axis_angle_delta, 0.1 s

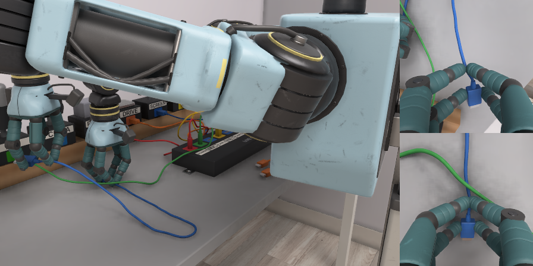R 485 69 15, 0 0 -100, 22 97 0, 0, tips 19 -2 130, 19 8 131, -19 16 131, -19 -13 130. L 504 217 111, 0 0 -100, -30 95 0, 0, tips 19 7 130, 19 -8 130, -19 -5 129, -19 26 134. Base. Camera -56 621 369, 47 -82 -32, -87 -50 0

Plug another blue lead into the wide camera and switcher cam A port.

right position: 0.0 0.0 0.8; rotation: -0.94 -0.23 0.23 0.1; thumb: 0.0 3.1 -2.5; index: 0.0 -4.5 -4.2; middle: 0.0 -4.7 -3.8; ring: 0.0 4.5 -3.8
left position: 0.0 0.0 0.0; thumb: 0.0 -0.6 -0.2; index: 0.0 0.9 -0.4; middle: 0.0 1.6 -0.9; ring: 0.0 -1.5 -0.4
base: 0.0 0.0 0.0
